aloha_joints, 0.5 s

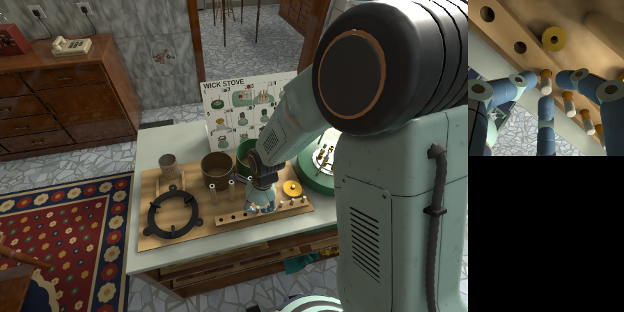R joints -8 22 130 -3 22 80, 344 48 884, -1 0 -100, 35 -94 0, 23, tips 0 -19 147, 17 10 147, -17 10 147. Torso joints 287. Base. Head -12 50. Camera 47 194 1534, 63 -13 -77, -21 -98 0
[-0.133, 0.378, 2.273, -0.050, 0.383, 1.392, 0.16, 0.000, -0.019, 0.147, 0.017, 0.010, 0.147, -0.017, 0.010, 0.147, 0.287, 0.000, 0.000, 0.000, -0.211, 0.872]

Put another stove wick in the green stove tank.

[-0.132, 0.398, 2.274, -0.053, 0.359, 1.394, 0.08, 0.000, -0.013, 0.146, 0.011, 0.006, 0.145, -0.011, 0.007, 0.145, 0.287, 0.000, 0.000, 0.000, -0.212, 0.871]
